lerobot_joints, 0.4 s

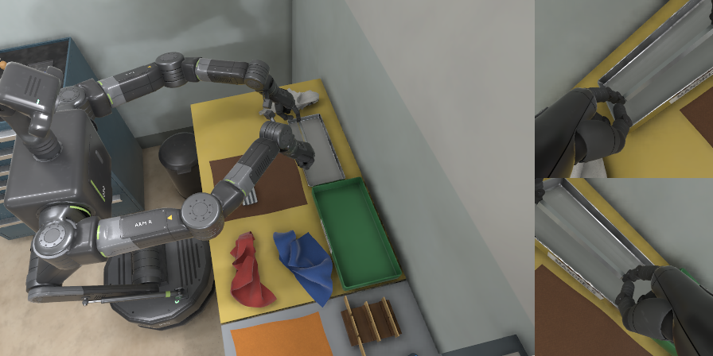R joints 94 5 -87 49 -112 70 -139, 673 -13 66, -17 -2 -98, 98 10 -17, 0, tips 33 78 95, 29 110 121, 5 40 64, -10 37 59, -22 37 55. L joints 87 27 -72 62 62 -74 30, 674 194 64, -17 1 -98, -98 5 17, 0, tips 32 -78 95, 29 -110 121, 5 -40 64, -10 -38 58, -22 -38 55. Torso joints 215. Base. Camera 489 -621 1037, 7 51 -86, 97 -23 -6
{"right_j1.pos": 94.3, "right_j2.pos": 4.8, "right_j3.pos": -86.7, "right_j4.pos": 48.9, "right_j5.pos": -111.7, "right_j6.pos": 69.8, "right_j7.pos": -138.6, "right_grip.pos": 0, "right_thumb_x.pos": 32.7, "right_thumb_y.pos": 77.8, "right_thumb_z.pos": 94.6, "right_index_x.pos": 29.1, "right_index_y.pos": 110.3, "right_index_z.pos": 121.2, "right_middle_x.pos": 5.5, "right_middle_y.pos": 39.9, "right_middle_z.pos": 63.6, "right_ring_x.pos": -10.0, "right_ring_y.pos": 37.3, "right_ring_z.pos": 59.1, "right_little_x.pos": -22.1, "right_little_y.pos": 37.3, "right_little_z.pos": 54.6, "left_j1.pos": 86.5, "left_j2.pos": 27.4, "left_j3.pos": -71.7, "left_j4.pos": 62.5, "left_j5.pos": 61.9, "left_j6.pos": -74.0, "left_j7.pos": 30.3, "left_grip.pos": 0, "left_thumb_x.pos": 32.4, "left_thumb_y.pos": -78.0, "left_thumb_z.pos": 94.8, "left_index_x.pos": 28.9, "left_index_y.pos": -110.2, "left_index_z.pos": 121.2, "left_middle_x.pos": 5.4, "left_middle_y.pos": -40.4, "left_middle_z.pos": 64.4, "left_ring_x.pos": -9.9, "left_ring_y.pos": -37.5, "left_ring_z.pos": 58.4, "left_little_x.pos": -21.9, "left_little_y.pos": -37.7, "left_little_z.pos": 54.7, "t1.pos": 214.5, "forward.pos": 0.0, "left.pos": 0.0, "turn_left.pos": 0.0}

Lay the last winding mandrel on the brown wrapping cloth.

{"right_j1.pos": 94.4, "right_j2.pos": 5.1, "right_j3.pos": -86.7, "right_j4.pos": 49.8, "right_j5.pos": -111.6, "right_j6.pos": 69.8, "right_j7.pos": -138.6, "right_grip.pos": 0, "right_thumb_x.pos": 32.8, "right_thumb_y.pos": 78.4, "right_thumb_z.pos": 94.2, "right_index_x.pos": 32.7, "right_index_y.pos": 112.1, "right_index_z.pos": 120.6, "right_middle_x.pos": 5.4, "right_middle_y.pos": 40.4, "right_middle_z.pos": 64.1, "right_ring_x.pos": -10.0, "right_ring_y.pos": 37.3, "right_ring_z.pos": 58.9, "right_little_x.pos": -21.9, "right_little_y.pos": 37.3, "right_little_z.pos": 54.6, "left_j1.pos": 86.6, "left_j2.pos": 27.7, "left_j3.pos": -71.6, "left_j4.pos": 63.1, "left_j5.pos": 62.1, "left_j6.pos": -74.0, "left_j7.pos": 30.2, "left_grip.pos": 0, "left_thumb_x.pos": 32.3, "left_thumb_y.pos": -78.1, "left_thumb_z.pos": 94.6, "left_index_x.pos": 31.9, "left_index_y.pos": -111.0, "left_index_z.pos": 120.8, "left_middle_x.pos": 5.3, "left_middle_y.pos": -40.2, "left_middle_z.pos": 65.1, "left_ring_x.pos": -10.0, "left_ring_y.pos": -37.6, "left_ring_z.pos": 58.4, "left_little_x.pos": -21.9, "left_little_y.pos": -37.6, "left_little_z.pos": 54.9, "t1.pos": 214.6, "forward.pos": 0.7, "left.pos": 0.0, "turn_left.pos": 0.0}
